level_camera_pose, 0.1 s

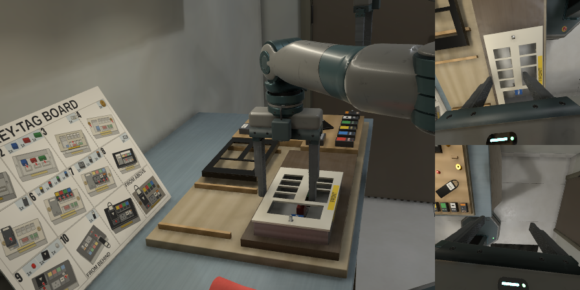R 466 253 1457, 0 100 0, 47 0 88, 128. L 107 401 760, 0 100 -1, 94 0 -35, 87. Base. Camera 469, -3 36 93, 100 7 0
R617563614500600500547500588128 L527600440500600499594500465087 B500500500

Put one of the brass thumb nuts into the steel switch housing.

L527597440500600499594500465087
